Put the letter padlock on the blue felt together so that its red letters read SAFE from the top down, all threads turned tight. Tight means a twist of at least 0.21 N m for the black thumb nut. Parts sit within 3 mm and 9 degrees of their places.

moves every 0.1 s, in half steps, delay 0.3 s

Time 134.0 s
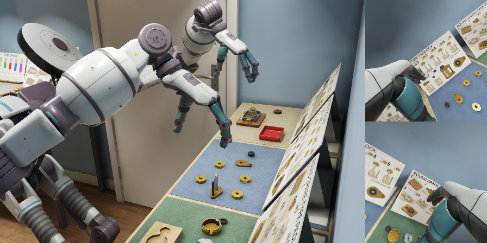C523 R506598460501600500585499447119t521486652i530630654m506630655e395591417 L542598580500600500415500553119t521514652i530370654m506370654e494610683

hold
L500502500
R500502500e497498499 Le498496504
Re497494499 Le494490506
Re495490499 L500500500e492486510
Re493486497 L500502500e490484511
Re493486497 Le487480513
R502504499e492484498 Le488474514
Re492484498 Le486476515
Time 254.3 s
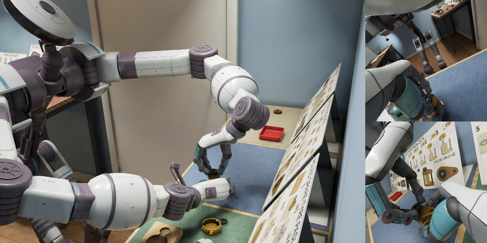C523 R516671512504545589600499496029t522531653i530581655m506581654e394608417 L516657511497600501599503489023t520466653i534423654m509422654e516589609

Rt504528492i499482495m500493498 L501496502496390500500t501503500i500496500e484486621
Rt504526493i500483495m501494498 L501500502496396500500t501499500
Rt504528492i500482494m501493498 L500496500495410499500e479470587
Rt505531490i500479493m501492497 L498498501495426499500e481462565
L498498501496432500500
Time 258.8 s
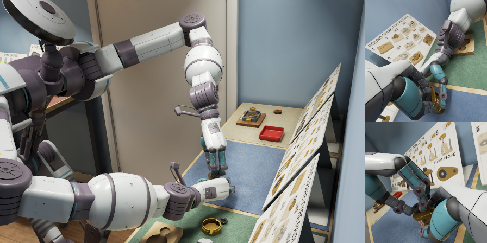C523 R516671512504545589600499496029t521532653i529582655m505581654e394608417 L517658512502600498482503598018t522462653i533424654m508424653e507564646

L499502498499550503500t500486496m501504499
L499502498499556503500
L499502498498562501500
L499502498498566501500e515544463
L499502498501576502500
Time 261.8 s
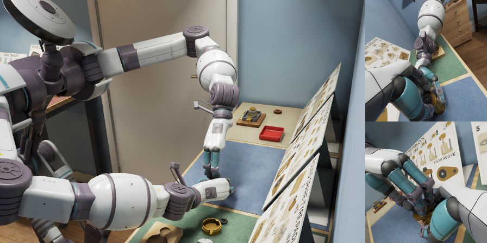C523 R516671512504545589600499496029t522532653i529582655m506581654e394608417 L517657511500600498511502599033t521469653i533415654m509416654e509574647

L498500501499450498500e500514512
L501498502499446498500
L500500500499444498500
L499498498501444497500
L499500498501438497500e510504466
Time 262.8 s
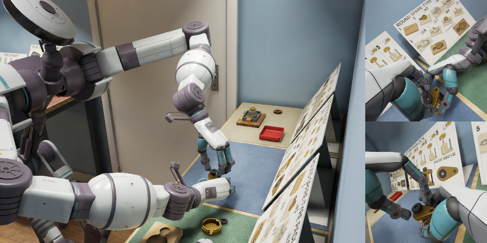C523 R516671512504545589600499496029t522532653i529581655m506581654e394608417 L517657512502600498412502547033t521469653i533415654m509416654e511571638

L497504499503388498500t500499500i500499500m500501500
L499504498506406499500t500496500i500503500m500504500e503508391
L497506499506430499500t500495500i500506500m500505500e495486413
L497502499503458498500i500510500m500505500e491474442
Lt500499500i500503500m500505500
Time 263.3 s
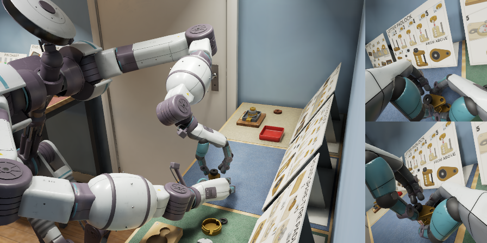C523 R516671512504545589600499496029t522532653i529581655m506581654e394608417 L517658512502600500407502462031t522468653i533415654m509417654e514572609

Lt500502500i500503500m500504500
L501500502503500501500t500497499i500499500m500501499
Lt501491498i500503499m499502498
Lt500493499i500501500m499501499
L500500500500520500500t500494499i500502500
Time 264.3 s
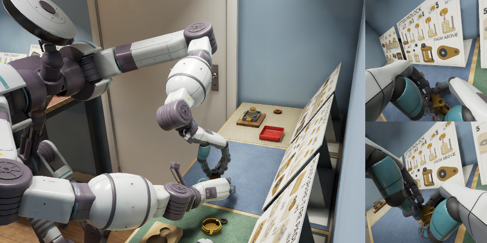C523 R516671512504545589600499496029t522532653i529582655m506582654e394608417 L517658511503600502404503473019t522463652i534423654m509423653e513567609

L501502502498606501500
Rt504529491i500479493 L500500500497598502500e483510605
L500500500497588502500t500488497e481494578
Rt504525493i499482494m501493498 L500500500497572502500e484484551
L500500500497560502500
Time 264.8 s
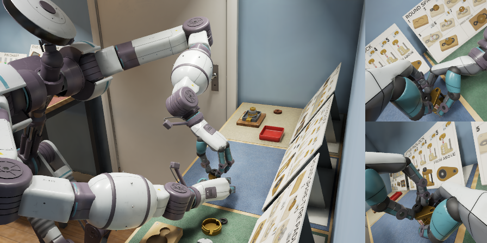C523 R516671512504545589600499496029t521532653i530582655m505582654e394608417 L517658511503600500424502564018t522463653i533424654m509424653e510567638

Rt504528491i499480493m501492497 L502500499497554502500e491484520
Rt504524494i500483495m501494498 L502502499498554504500
Rt504527492i500481494m501493498 L502500499499550503500
Rt505530490i499479493m501492497 L502500499498546501500e505530509
Rt505533489i499477492m501490497 L502502499498546501500e512570516
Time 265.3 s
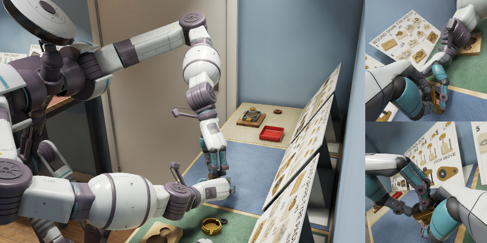C523 R516671512504545589600499496029t521532653i530581654m506582654e394608417 L517658511502600498471503596018t522463653i533424654m509424653e507562645

Rt504526492i499481494m500493498 L502502499499546503500e514584515
Rt504523494i500483495m500494498 L500502500499550503500e514582503
Rt504526492i500482494m500493498 L499500498498558501500
Rt505529491i500480493m501492497 L499500498498564501500
Rt504526492i499482494m501493498 L498502497501566502500
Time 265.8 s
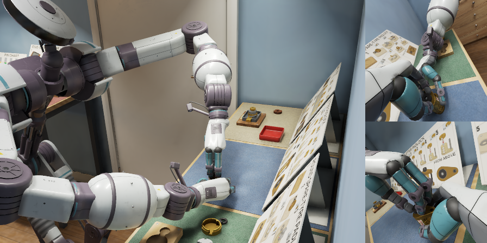C523 R516671512504545589600499496029t521532653i529581654m505582654e394608417 L517658512500600497514503599018t522463653i533424654m509424653e509577647

Rt504525493 L499500498501578502500e519538435
Rt505528492i499481494m500492498 L501500497501594502500t499488497m500503499e521530413
Rt505527492i500482494m500493498 L500500496501604502500e519520391
Rt505528491i500481493m501492497 L500500496503610501500
Rt505532490i500479493m501491497 L498500497503612501500e509504371
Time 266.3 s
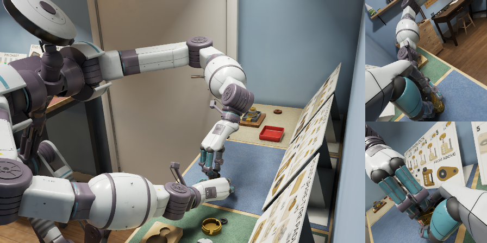C523 R516671512504545589600499496029t521532653i529581654m506582654e394609417 L517658512499600497574503567018t522463653i533423654m509424653e514589635

Rt505530490i500480493m501492497 L496502498504614500500t500487497i499506499m500506499e502484371
Rt505532489i500479493 L498498497504600500500
Rt505534489i500478493m501491497 L496498498504578500500t500488497m500505499e495488421
L497498499504548500500t500494499i500503499m500502499
L497496499503520498500t500500499i500500499m500499500
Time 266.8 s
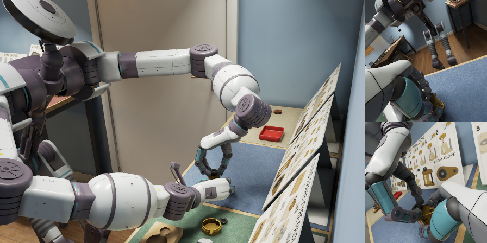C523 R516671512504545589600499496029t521532653i530581654m506581654e394608417 L517658511496600499597503475018t521463653i533424654m509424654e515589606

L499496498503490498500i500499500
Rt505530490i499480493m500492497 L500494500502464499500t500500499i500499500m500499500
Rt505534489i499478492m500491497 L501494502500434500500t499500500i500498500m500499499e504500558
Rt505527492i499482494m500493498 L499496503497406499500t500501500m500498499e504498593
Rt505526492i499483494m500494498 L499498503497392499500t500503500i500496500m500496500e500498614
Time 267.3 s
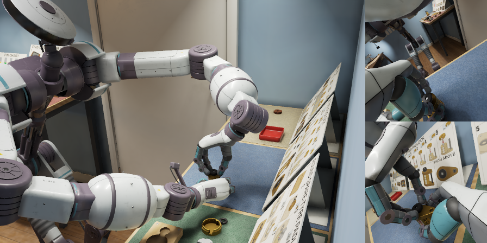C523 R516671512504545589600500496029t522532653i531581654m506581654e394608417 L517658511497600501594503466021t521465652i533422654m509423654e515589602

Rt504524493i499484495 L499500503498388501500t501504500e494496622
L499500503497390502500t500502500e486486622
Ri499484495 L500498500496392500500i500498500m500497500
Rt505527492i499482494m501493498 L500496500495402499500e479472598
Rt505524493i499484495m501494498 L497500502495418499500t501500500i500498500
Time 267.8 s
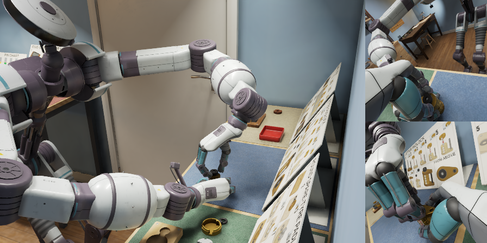C523 R516671512504545589600500496029t522532653i530581654m506581654e394608417 L517658511498600500582502557029t521468653i533418654m509419654e514586629

Rt505525493i499483495e499496498 L498496501495430499500m500499501e482458555
Rt505529491i499481493m500492497 L500498500496434500500t501501501m500499501
Rt505532490i500478493m500491497 L498498501497442499500
Rt506533489i500477492m500490497 L498498501499448498500e486440508
L498498501498450497500e489456509
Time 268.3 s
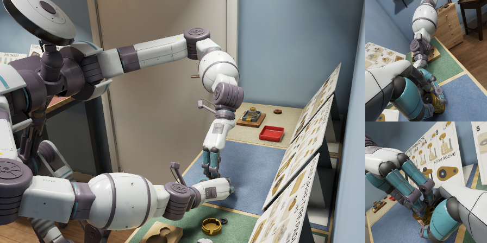C523 R516671512504545589600499496029t522532653i529581654m506582654e394608417 L517657511499600498521502598032t521468653i533416654m509416655e510576646

L497498499499452498500e495492512
L500500500499450498500e501514509
L501500502499448498500
L500500500499446498500
L499498498499444498500e506502478
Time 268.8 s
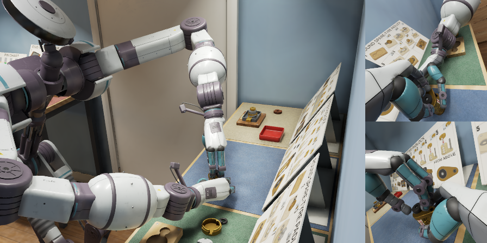C523 R516671512504545589600499496028t522532653i530581654m505581655e394608417 L517657511500600498474502596033t522469654i533416654m509416655e508569648

L499498498501438497500
L499498498501426497500
L499498498501416497500e517496427
L499500498501406497500e517488399
L499498498502394496500e516486379
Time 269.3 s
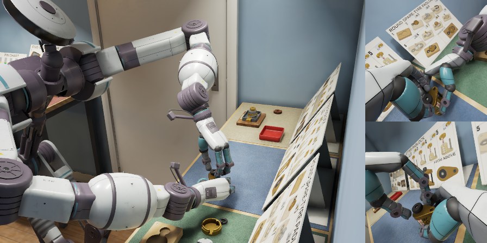C523 R516671512504545589600499496028t522532653i530581654m505581655e394608417 L517657511501600498426503567033t522469654i533416654m509416655e510571642

Rt504529491i499481493m501493497 L497504499503388498500
Rt504527492i499482494 L497502499503390498500t500498500m500501500e506506366
Rt505530490i499480493m501492497 L497504499506406499500t500494500i500503501m500505500
Rt505533489i500478493m501491497 L497504499506428499500t500494500i500506501e497502413
L498504501504458500500t500494500i500504500m500505500e494490443
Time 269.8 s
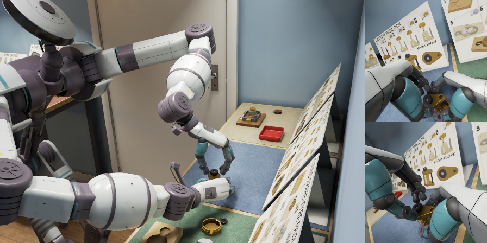C523 R516671512504545589600499496029t522532653i529581654m506581654e394608417 L517657511503600499405502469032t522468654i533416654m509416655e514571614

Lt500501500i500506500m500505500
Rt504528491i499480493m500492497 L498500501t500497499i500502499m500501499
Rt504523494i499483495m500494498 Lt501493498i500503499m500502499
Lt501487497i499504499m500503498
L500500500502518499500t501484496i499507498m500506498
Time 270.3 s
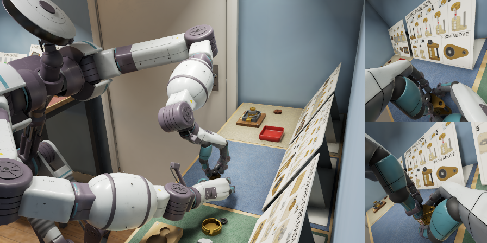C523 R516671512504545589600500496029t522532653i530581655m506582655e394608417 L517658511502600501416503446022t521465654i533423655m509423655e513570602

L500498500502544499500t501486496
Rt503525493i499482494m501493498 L501498502500574500500t501485496i499508498m500506498e500486570
Rt503523494i499483495 L502500503498598501500e497484604
Rt503525493i499482494 L500500504498610501500
Rt504528491i500480493m500491497 L499500503498612501500e489506630
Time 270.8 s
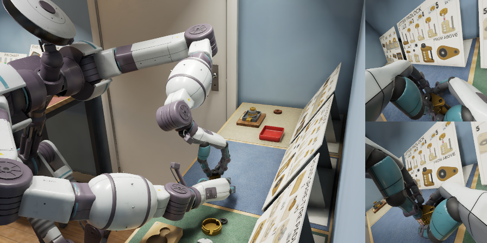C523 R516671512504545589600500496029t523532653i529582655m506582655e394608417 L517658511503600502402503482018t522462653i533423654m509423654e513569609

Rt504531490i500478492m500490496 L501500502498606501500
Rt504528491i500480493m500491496 L501500502498598501500e482508604
Rt504531490i499478493 L501502502497588502500e480492577
Rt504533489i499477492m501490496 L500500500497572502500
L500500500497560502500e488486530
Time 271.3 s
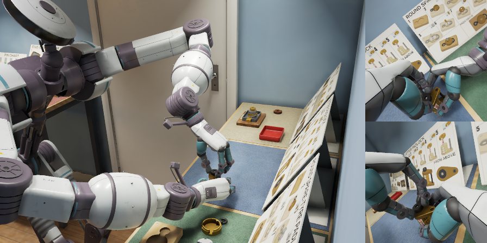C523 R516671512504545589600500496028t522532653i530581654m506581654e394608417 L517658511503600500424502564018t522462653i533424655m509423654e510569638

L502500499498556504500
L500500500499556503500
L500500500498552501500
L502500499498548501500e505536513
L502502499499546503500
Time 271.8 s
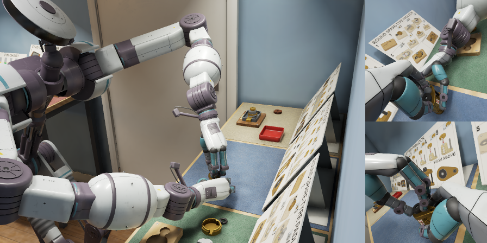C523 R516671512504545589600499496028t521532653i528581654m506581654e394608417 L517658511502600498472502596018t521462653i533424655m509423654e507564646

L500502500499548503500
L499502498500552500500
L499502498500558500500
L499500498501562502500e515550470
L499500498499566503500
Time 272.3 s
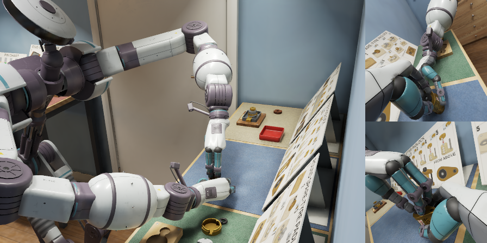C523 R516671512504545589600499496028t521532653i528581654m506581654e394608417 L517658511501600497521503598018t522462653i533424655m509424654e509575647

L499502498501580502500e519540438
L499500498503594501500e521532411
L498500497503604501500e519520391
L498500497503610501500
L499500498503614501500e508504369
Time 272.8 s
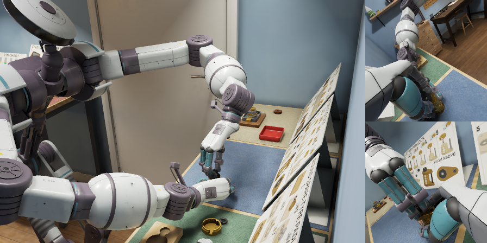C523 R516671512504545589600499496028t521532653i528581654m506581654e394608417 L517658512498600497581503558018t522462653i533424655m509423654e514587634

L497500499504614500500
L496498498504598500500e498494394
L496498498504576500500t500487497i499506498
L497496499504546500500t500494499i500503499m500502499
L498496501t500499500i500499500m500499500
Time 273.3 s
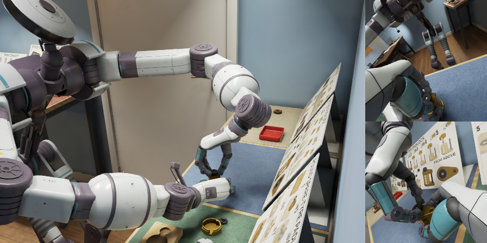C523 R516671512504545589600499496028t521532653i528581654m506581654e394608417 L517658511496600499596503474018t522463653i533424655m509424654e515589605

L498494501502488499500t500500499e500490507
L498492501502460499500t500500499i500499500m500499500
L499494503500430500500t500500499i500499500m500499500e505502562
L499500503499404498500t500501500i500498500m500498500e504504593
L501500502497390499500t500505500i500493500m500494500e500500617
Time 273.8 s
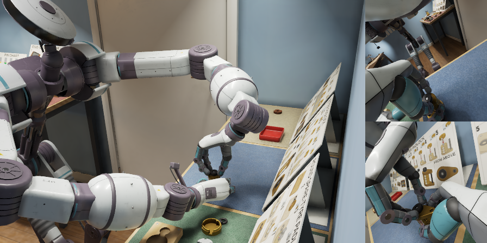C523 R516671512504545589600499496028t521532653i528581654m506581654e394608417 L517657511497600501595503467022t522465653i534423655m509423654e515588602

L499498503497388502500t500505500m500494500e493496625
L499500503497390502500t500503500e486488622
L500498500496394500500
Re500498500 L498498501495404499500t500499500e478470597
Rt505531490i501480494m500492498 L498498501495420499500
